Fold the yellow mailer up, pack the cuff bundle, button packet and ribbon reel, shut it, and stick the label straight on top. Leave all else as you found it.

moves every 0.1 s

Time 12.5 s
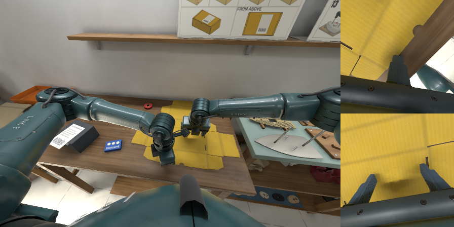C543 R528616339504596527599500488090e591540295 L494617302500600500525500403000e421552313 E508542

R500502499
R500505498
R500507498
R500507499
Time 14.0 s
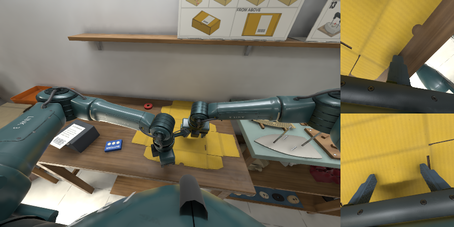C543 R528619339504596528599499488090e590542296 L494617302500600501525501403000e421552314 E508542

L500504502
L500504502
L500504502
L500504501
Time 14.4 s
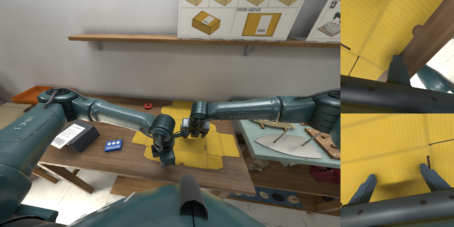C543 R528619339504596528599499488090e590542296 L494619302500600501525501403000e421553314 E508542

L500504501
L500504501
L500504502
L500504502
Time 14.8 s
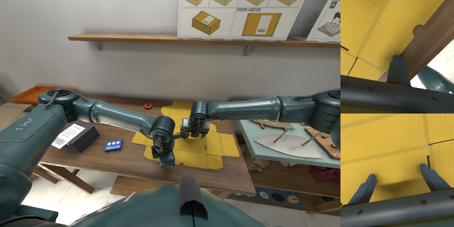C543 R528619339504596528599499488090e590542296 L494620302500600500525501403000e421554314 E508542

L500501502
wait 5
L501500502
L500499501499500500500
L497499490
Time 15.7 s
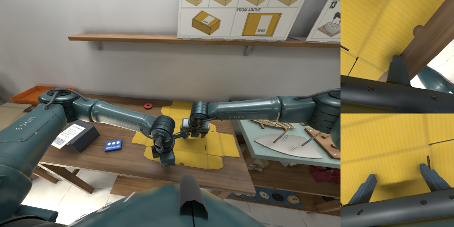C543 R528619339504596528599499488090e590542296 L494619302500600500525500403000e421554314 E508542

L493500480
L495503484
L498505495
hold
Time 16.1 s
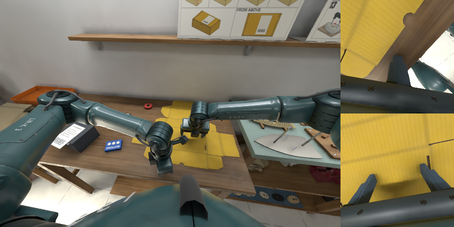C543 R528619339504596528599499488090e591542296 L492620296500600500525500403000e420555313 E508542

hold
hold
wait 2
L500502503
hold
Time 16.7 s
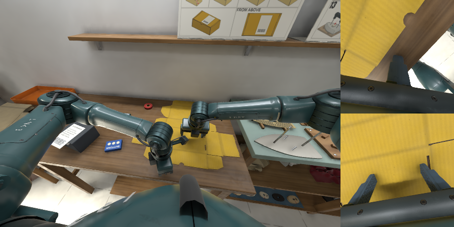C543 R528619339504596528599499488090e590542296 L492620297500600500525500403000e420555313 E508542

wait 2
L501501502
L501501503
L501501504
L500501504
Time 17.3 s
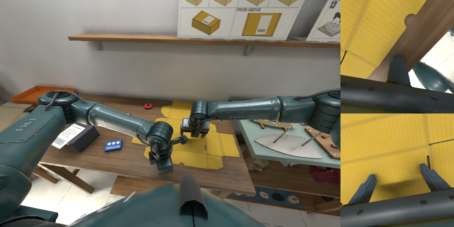C543 R528619339504596528599499488090e590542296 L492621297500600500525500403000e420555313 E508542

L500501504
L500501504
L501501504
L501501504
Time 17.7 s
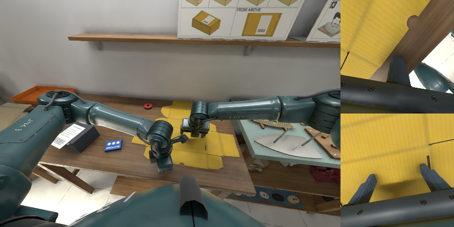C543 R528619339504596528599499488090e590542296 L492621298500600500525500403000e420555313 E508542

L501501504
L500501504
L500501504
L500501505
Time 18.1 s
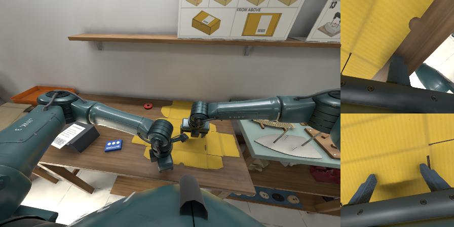C543 R528619339504596528599499488090e590542296 L492621299500600500525500403000e420554313 E508542

L501501505
L501501504
L501501504
L501501505
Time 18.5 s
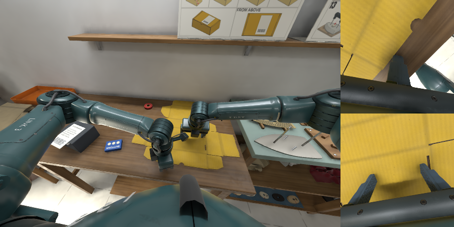C543 R528619339504596528599499488090e591542296 L492621300500600499525499403000e420554313 E508542

L500501501
hold
hold
hold
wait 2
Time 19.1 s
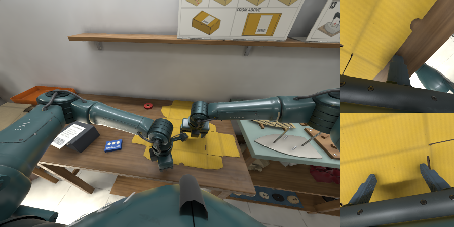C543 R528619339504596528599499488090e590542296 L492621300500600500525500403000e420554313 E508542

L501502502
L501503502
L501502504
L501502506
L501499507499500499500
L501497507497500500500
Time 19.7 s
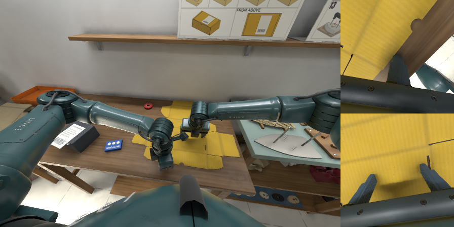C543 R528619339504596529599499487090e590542296 L492620300500600498525499403000e420554313 E508542

L502494507495500500500
L502491507495500500500
L502489508493500500500
L503488510492500500500
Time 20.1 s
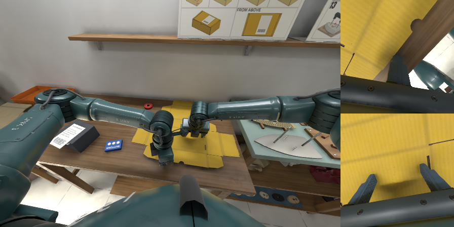C543 R528619339504596529599499487090e590542296 L492617301498599489525489404000e419553313 E508542

L503487511494499500500
L504486511498499500500
L504486512
L504487514501500499500
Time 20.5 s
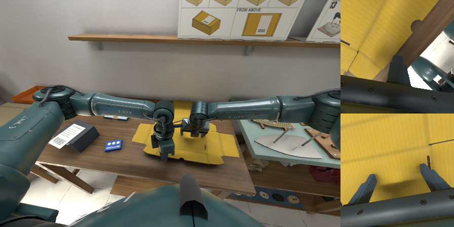C543 R528619339505596529599499487090e590542296 L493612303497598482526483405000e420551314 E508542

R500519499 L504488516
L504490516
L503495512
hold
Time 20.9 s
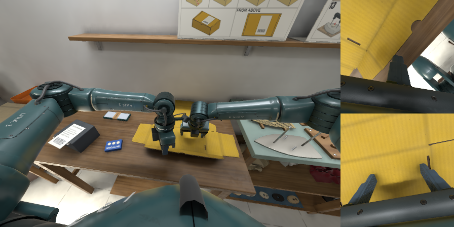C543 R528619340505596529599499487090e590542296 L493607307497598482525483405000e420549314 E508542

hold
L500503491
L498505478502500499500
L498509475507500499500
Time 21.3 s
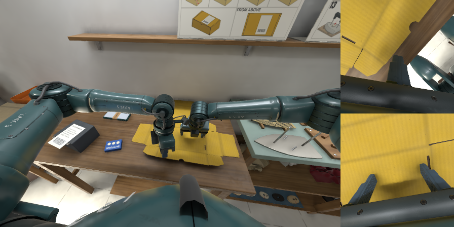C543 R527619339504596529599499487090e590542296 L493608302498599483525484405000e419549314 E508542

L499514481513500498500
L501518492520500497500
L502520502525500496500
L504520508527500496500
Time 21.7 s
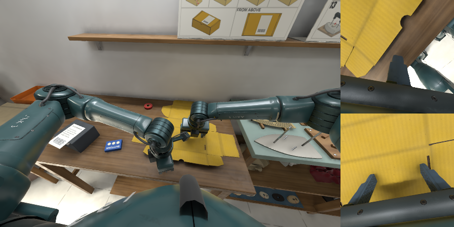C543 R527619339504596529599499487090e590542296 L493615298501599511525511404000e421551314 E508542

L505519510526500496500
L505514515519500497500
L504506521511500498500
L504500525507500497500
